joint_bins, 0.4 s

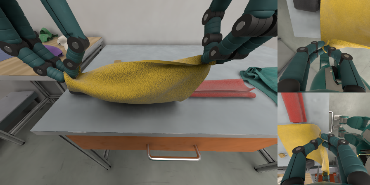R joints 96 59 -75 127 99 -85 -92, 330 -114 350, -1 0 -100, -100 -1 1, 0, tips 0 -12 144, 12 0 146, -12 1 145. L joints 98 60 -83 129 -84 78 -1, 328 120 326, 0 -1 -100, 1 -100 1, 0, tips 0 8 146, 12 -6 147, -12 -4 147. Torso joints 484. Base. Head 0 43. Camera 191 0 401, 73 0 -68, 0 -100 0

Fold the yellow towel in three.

117 124 122 120 123 132 121 0 128 128 128 128 128 128 128 128 128 120 124 123 125 116 124 129 0 128 128 128 128 128 128 128 128 128 128 128 128 128 128 128
